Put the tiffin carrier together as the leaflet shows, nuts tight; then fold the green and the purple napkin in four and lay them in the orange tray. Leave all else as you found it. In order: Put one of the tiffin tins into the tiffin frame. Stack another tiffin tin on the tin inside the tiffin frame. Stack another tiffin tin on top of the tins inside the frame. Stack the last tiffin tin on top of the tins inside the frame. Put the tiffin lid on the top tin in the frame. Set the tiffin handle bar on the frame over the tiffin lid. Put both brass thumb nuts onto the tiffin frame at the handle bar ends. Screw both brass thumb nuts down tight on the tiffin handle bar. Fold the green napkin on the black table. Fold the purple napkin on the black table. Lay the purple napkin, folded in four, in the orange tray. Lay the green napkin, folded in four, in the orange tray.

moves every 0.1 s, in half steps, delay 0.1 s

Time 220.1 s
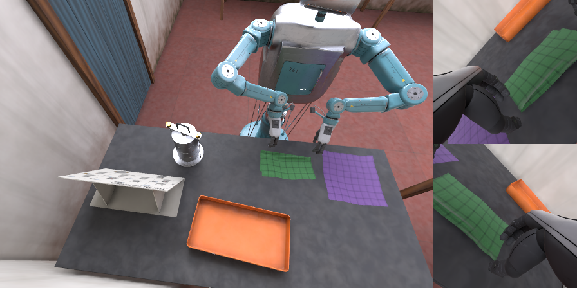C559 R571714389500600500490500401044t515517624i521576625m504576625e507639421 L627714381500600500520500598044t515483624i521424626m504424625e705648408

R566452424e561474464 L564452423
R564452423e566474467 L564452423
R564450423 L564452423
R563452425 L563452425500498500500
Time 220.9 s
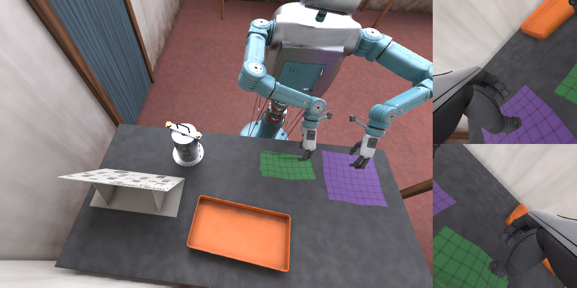C559 R596696361499600500490500401044t515517624i521576625m504576625e532632411 L652696353500600500520500598044t515483624i521424626m504424625e718636416

R512490484500500497500 L512490484
hold
R500500500 L500500500
hold
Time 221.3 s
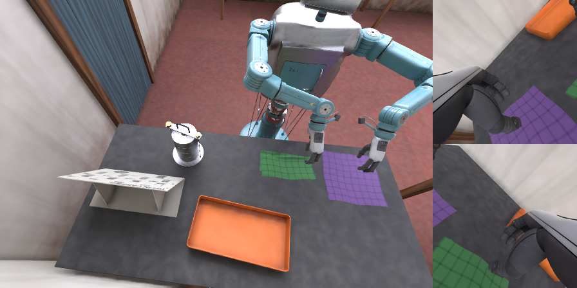C559 R600693357500600501490501401044t515517624i521576625m504576625e536631411 L655693349500600500520500598044t515483624i521424626m504424625e719635416

R500500500
B500507500
B499520500
B499535500
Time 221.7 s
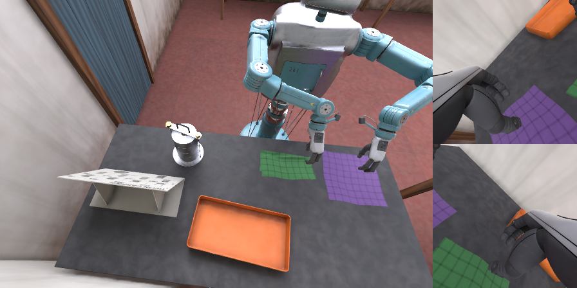C559 R603693357501600500490500401044t515517624i521576625m504576625e539631410 L658693349501600500520500598044t515483624i521424626m504424625e722635416

B498547500
B498554500
B498558500
B498558499
